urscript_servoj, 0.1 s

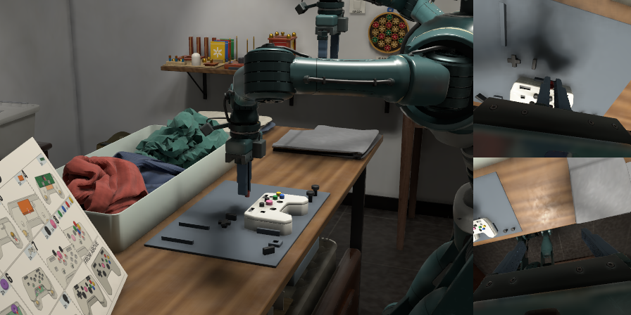R joints 122 60 -98 114 -67 102 -125, 378 -261 1129, 0 0 -100, 0 -100 0, 110. L joints 96 33 -111 99 92 -72 65, 462 134 897, 0 1 -100, 1 -100 -1, 9. Torso joints 402. Base. Camera -34 1413 1381, 36 -89 -29, -93 -37 -1
servoj([2.1335, 1.0545, -1.7038, 1.9877, -1.1687, 1.7841, -2.1830]) # right
rq_move(0) # right
servoj([1.6713, 0.5747, -1.9342, 1.7214, 1.6039, -1.2566, 1.1334]) # left
rq_move(233) # left
set_torso([0.402])
set_base([0.000, 0.000, 0.0000])

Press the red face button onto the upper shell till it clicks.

servoj([2.1361, 1.0531, -1.7020, 1.9854, -1.1665, 1.7867, -2.1832]) # right
servoj([1.6838, 0.5420, -1.9201, 1.8331, 1.5905, -1.2694, 1.2775]) # left
rq_move(254) # left
set_base([0.000, 0.000, -0.0002])
